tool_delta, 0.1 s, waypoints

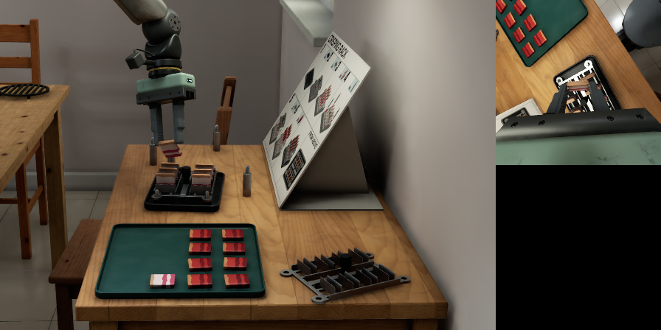R -145 435 1466, 9 92 -38, -87 26 42, 37. Base. Camera 564, 1 31 95, 100 -2 0

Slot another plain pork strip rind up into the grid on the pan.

R424544488500532461499 B500500500
